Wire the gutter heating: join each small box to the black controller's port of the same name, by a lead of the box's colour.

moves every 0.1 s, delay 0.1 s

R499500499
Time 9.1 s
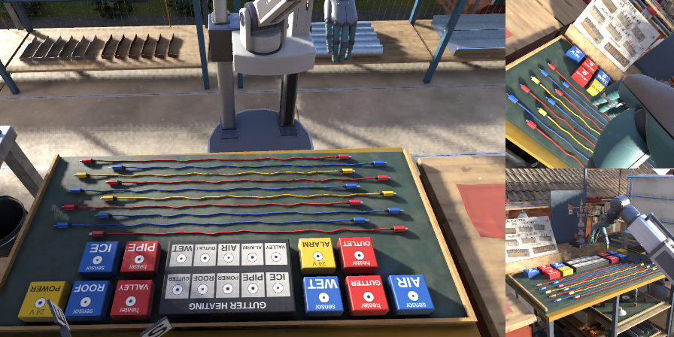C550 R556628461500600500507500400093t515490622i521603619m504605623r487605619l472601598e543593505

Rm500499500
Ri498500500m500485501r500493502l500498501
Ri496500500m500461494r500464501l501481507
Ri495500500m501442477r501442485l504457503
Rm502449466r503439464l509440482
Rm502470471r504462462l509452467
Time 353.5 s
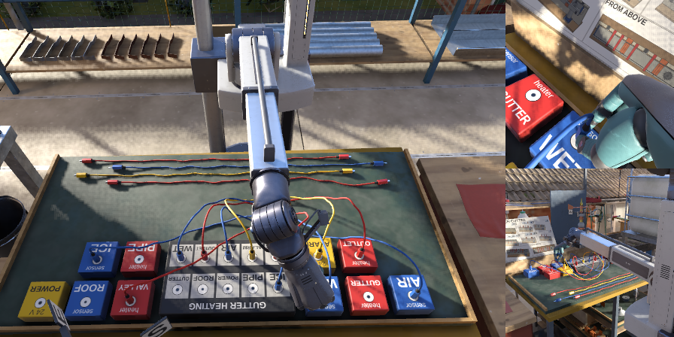C550 R537692323529593520536509407000t516540621i516562622m507533570r492529564l483531556e507646362

R499502501497500499500t504526486i504472489
R499503502495500498500t503523489i504476492
R499504502496500499500t503520490i503479493
Rt503518492i501480494
R500503500499500502500t504516493i500481494
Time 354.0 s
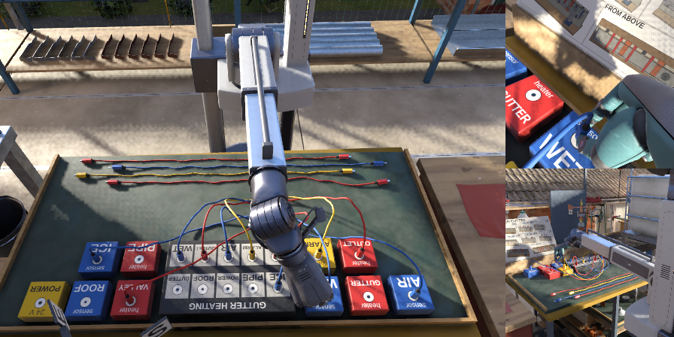C550 R537693323531594515536503407000t515540621i516563622m507533570r492529564l483531556e506648365

R500503500498500504500i503482495
R501501500498499505500t503516493i503483495
R501501500498499505500t502515494i502484496
R500501500498500505500
R500501500498500504500
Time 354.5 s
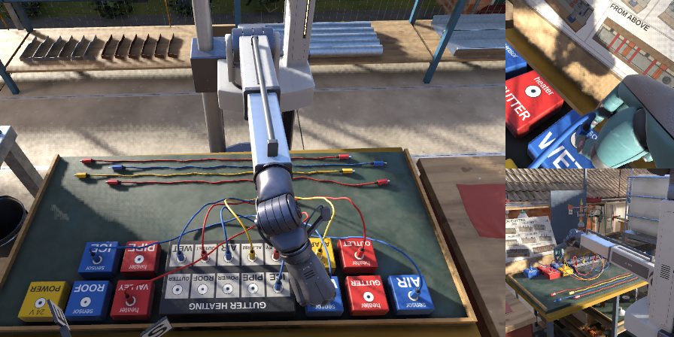C550 R538693323523597511537502407000t516539622i516562622m507533570r492529564l483531556e510647367

R499501500499500503500i502485496
R499501500
hold
hold
R499501499500500498500t502525488i504476492m500500501r499500500l501500502
R499502498500500497500t505536478i507464483
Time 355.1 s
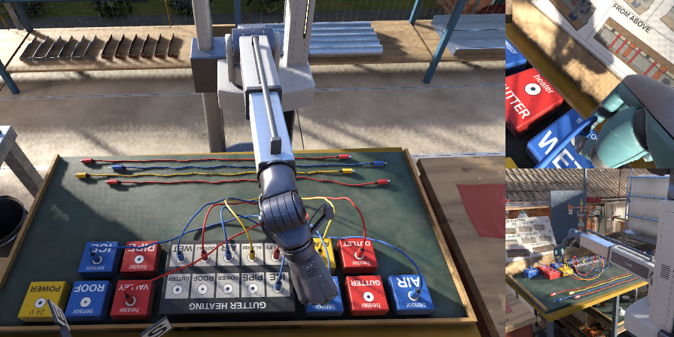C550 R538693324521597510537502407000t516539622i516562622m507533570r492529564l483531556e510647367

R498504498500500497500t505536477i507463482r499500499l501500501
R499506499499500498500t506537477i505461481
R499508500498500499500m500500499r500500498
R499510500
R499511499499501500500
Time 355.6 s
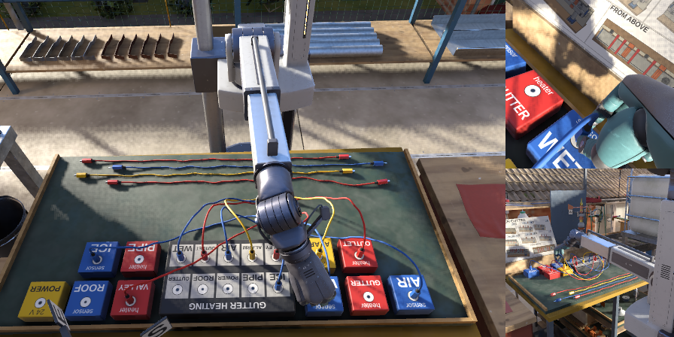C550 R537694324525596508537499407000t515540621i516562622m507533571r492529564l483531557e509649368

R499512499499504500500
R499510500499509500500
R499510500499515500500
R499510500500517500500
R499510500501518500500
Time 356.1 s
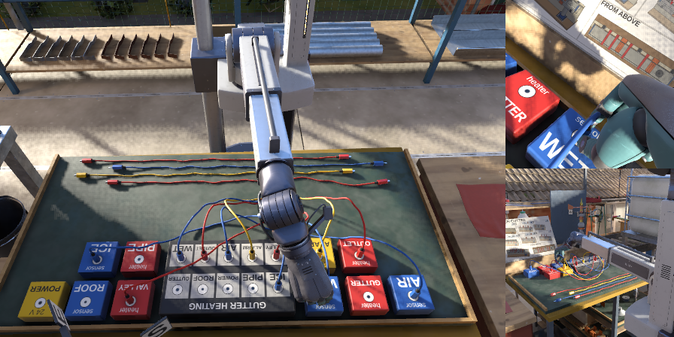C550 R538695324526596502521496402000t513541621i517562622m507533570r492529564l483531557e512651374

R499510500501518500500
R499511500500517501500
R499511500500510501500
R498510499501504500500
hold
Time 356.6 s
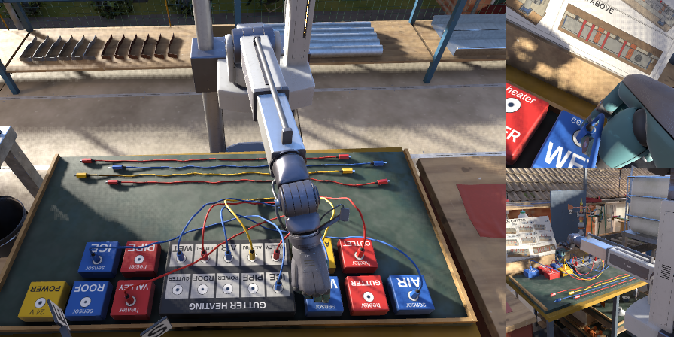C550 R538695324526596495496496400000t510542620i517562622m507533570r492529564l483531557e518651378

hold
R497506499
R498502499
R498500499
R497498500
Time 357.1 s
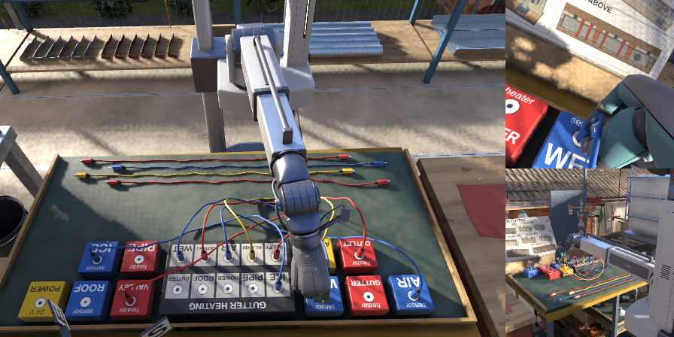C550 R538695324526596496496497400000t510542620i517562622m507533570r492529564l483531557e518650378

Rt511535478i507460480
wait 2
R497499499t510532482i506464483m500500501r499500500l500500501
R497500499t508516492i503479493m500501507r499501504l500501504
Rt506496500i499497499m499502512r499501506l500501510
R496498500t505488501i498505500m499503513r500502512l500501508
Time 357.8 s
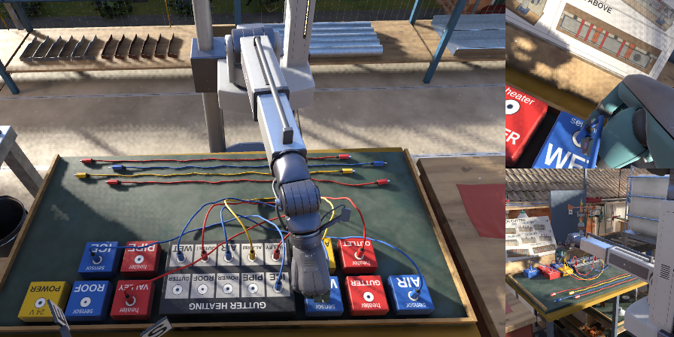C550 R538695324526596496496497400000t511540621i519561622m507533573r492529567l482531559e518650378

R490489501t504487501r500502509
R483477502t502490501i497504500m500502506l500501503
R476467502t501497501i499502501m500501503l500501505
R472460503500499501500i500500501r500500501
R475456507500494503500t499502500i500499500m500500501
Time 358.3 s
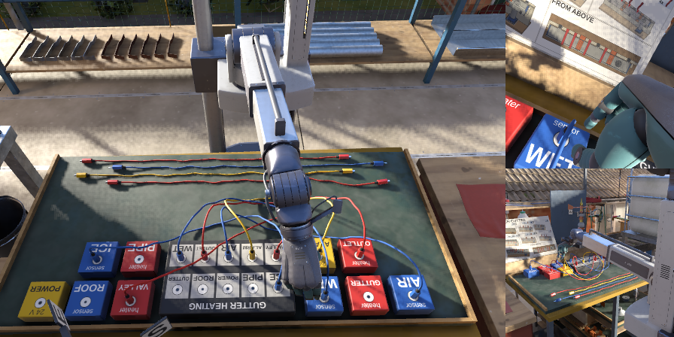C550 R529683325526596496495497400009t515528622i515567623m506536586r492531577l482532568e510638379

R484457512500488504500
R500469516500482507500l500500501
R517483519500476510500
R524492520499474510500
R523494519497473510500
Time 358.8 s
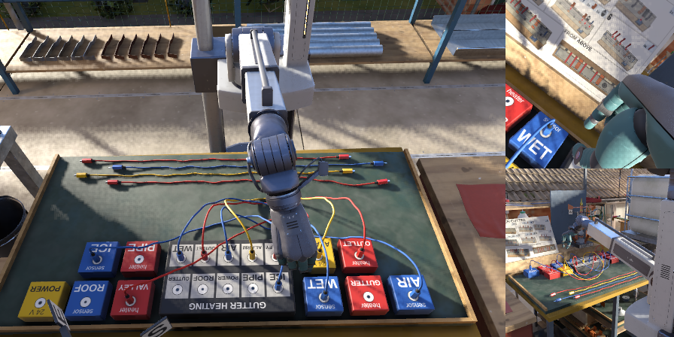C550 R528667333513599501527498404007t515529622i515566623m506536587r492531578l482532570e509624382

R522495519496473509500
R522496518496474509500
R521497517495474508500
R521497516494473508500
R521498516493473507500
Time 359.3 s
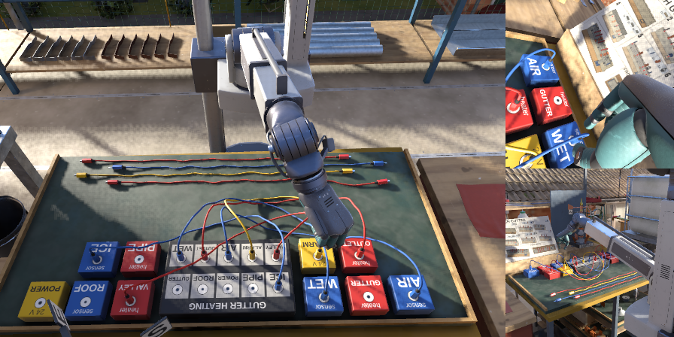C550 R540665343497600494571498430007t515529622i515566623m506536587r492531578l482532570e516621387

R520499516493474506500
R521500516492474505500
R522500516491474504500
R522500516491474504500
R523501516491473503500
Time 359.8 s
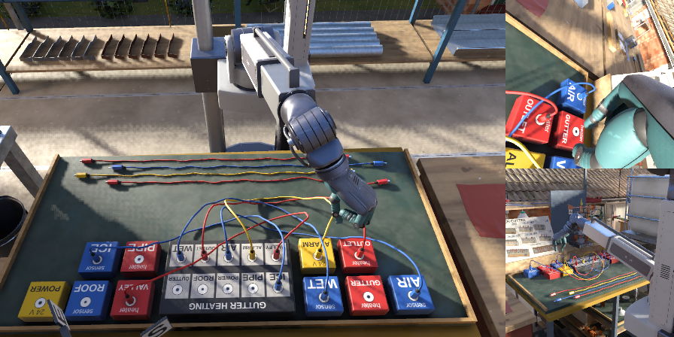C550 R552664352493597475596500473007t515529622i515566623m506536587r492531578l482532570e523622392

R523501517491473501500
R523501519490474500500
R524501521490474499500
R524501522491474499500
R524502523491474498500
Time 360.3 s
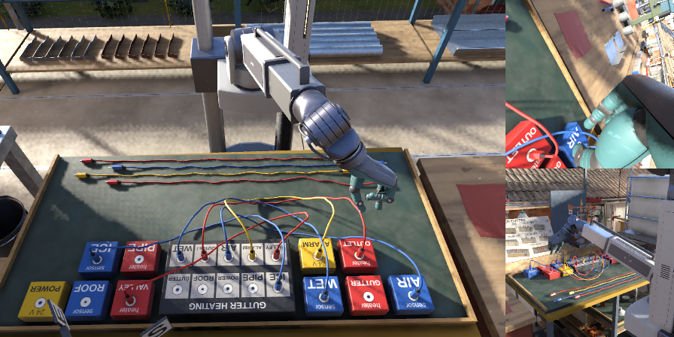C550 R566664362510590457597501524007t515529622i515566623m506536587r492531578l482532570e530624397

R524503525491473496500
R523504528491473495500
R522506530492473495500
R521509532493473494500
R519512533493474493500
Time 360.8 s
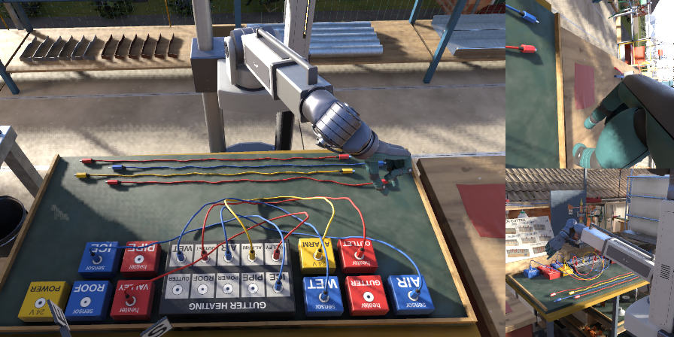C550 R581666378539580454573503568007t515529622i515566623m506536587r492531578l482532570e535630403

R517517536494474492500
R515523538495473492500
R511530539496473491500
R509536539497474491500
R505538532498479493500
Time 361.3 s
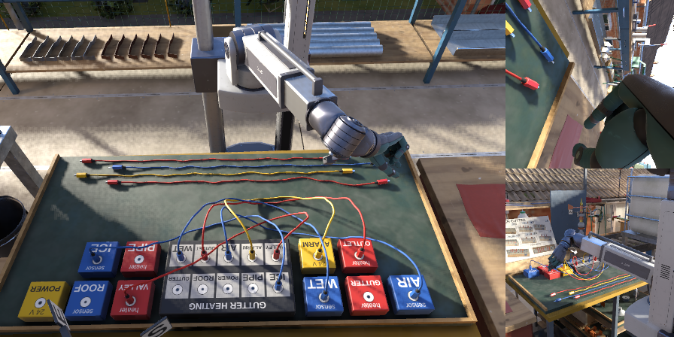C550 R590678400570567474532503595007t515529622i515566623m506536587r492531578l482532570e540646409

R502536523499485495500
R500529514500490497500
R500521506500495499500
R499511502
R499503500
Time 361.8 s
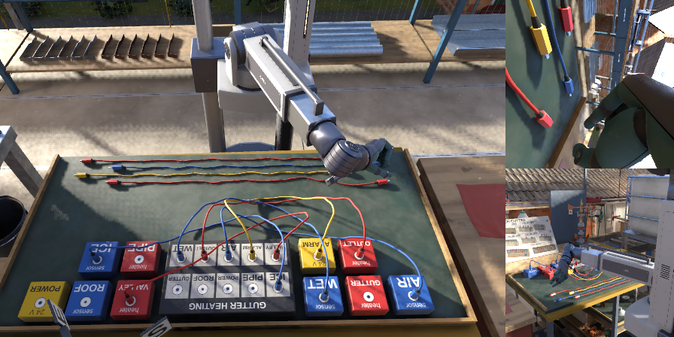C550 R592693410579560488512504599007t515529622i515566623m506536587r492531578l482532570e542659411

hold
R499500499
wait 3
R498500498
hold
hold
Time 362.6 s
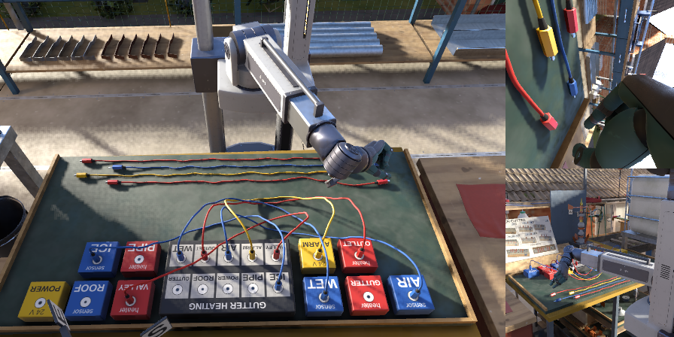C550 R592693410578561488512504599007t515529622i515566623m506536587r492531578l482532570e542659411

hold
R499511500501498500500
R499523500501497500500
R499524499
R499519499500498500500
R499514499
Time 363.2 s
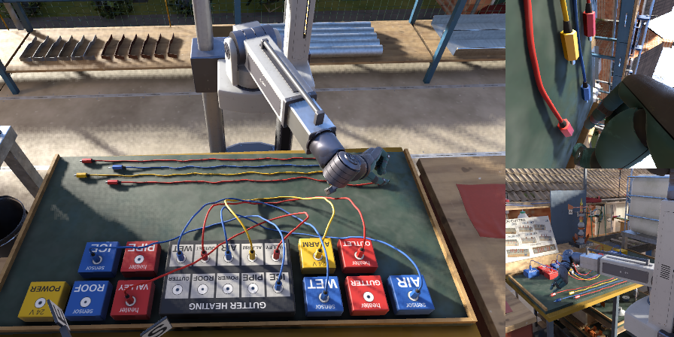C550 R592702410579561491509503600007t515529622i515566623m506536587r492531578l482532570e542667409

R499510500
R499506500
R499503499
R499502499
R499502499
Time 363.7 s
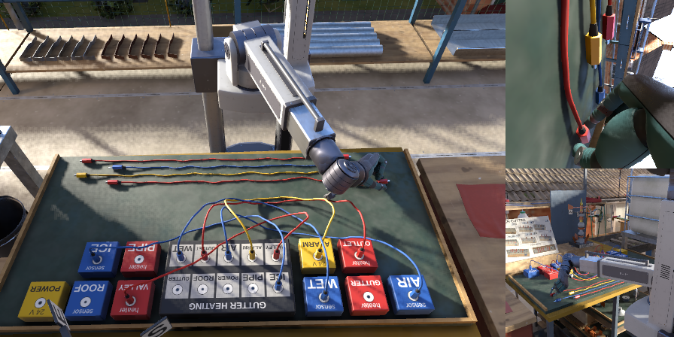C550 R592706410579561492508503600007t515529622i515566623m506536587r492531578l482532570e543670409

hold
hold
Rt501503500i501496499
R499502499t501505500i501495499
Ri501496500
Rt500505500i500499500
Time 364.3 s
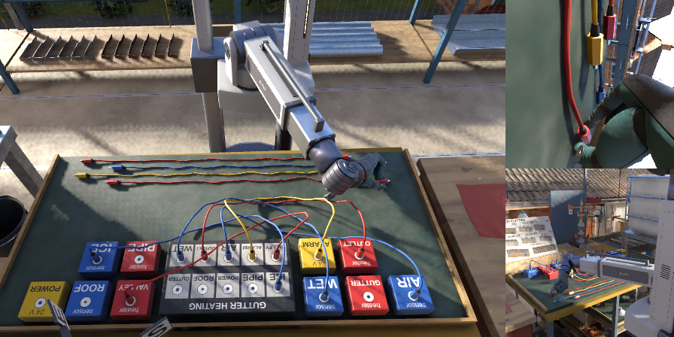C550 R592706410579561492508503600004t514532622i515566623m506536587r492531578l482532570e543670409

Rt500505500i500498500
R499502499t501505500i501496500
Rt501505499i501495499
Rt501505499
Rt501503499
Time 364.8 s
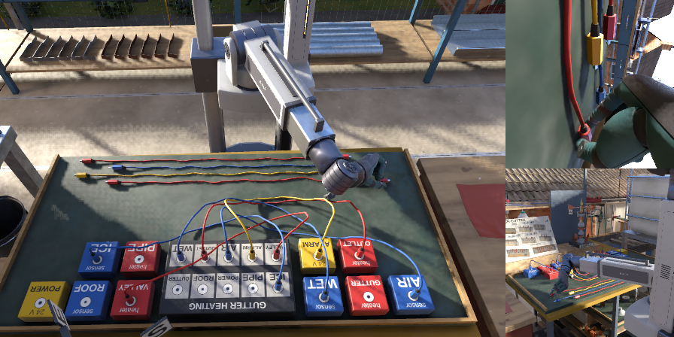C550 R592706410579561492508503600000t514537622i515566623m506536587r492531578l482532570e543671409

Rt502507497i501494499m500500499r500500499
Rt503520491i503479495m500499496r500499496l501499497
Rt505531483i506466488m500498496l501499496
Rt505531482i507463484m500498496r500499496l502499496
Rt505531482i507463484m500498496r500499496l502499496
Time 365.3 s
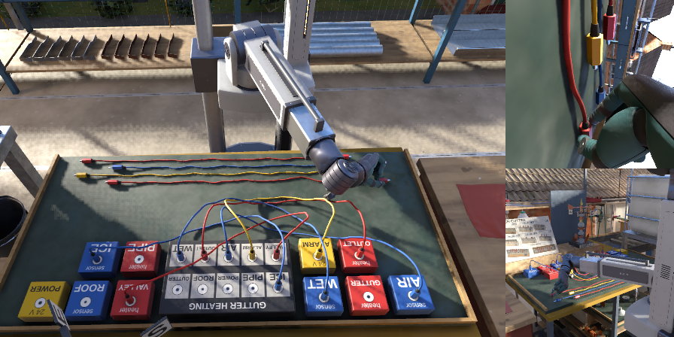C550 R592706411579561492508503600000t515541620i515564622m506535584r492530575l483531566e543671409

Ri507463484m500498496r500499496l501499496
R499503498m501498496r500499496l501499496
Rm501499496r500499496l501499496
Rm500499496r500499496
Rm500499496r500499496l500500498
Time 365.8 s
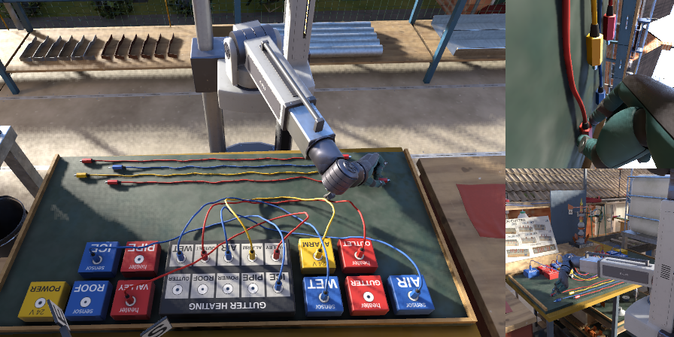C550 R592706411579560492508503600000t515541621i516563622m506534579r492529569l484530560e543671409

Rm500499496r500499496
Rm500499496r500500496l500501499
Rm500499496l500501499
Rm500499496r500500497l500501499
Rm500499496r500500497
R499502498m500499496
R499501498
R499500498
R499498498
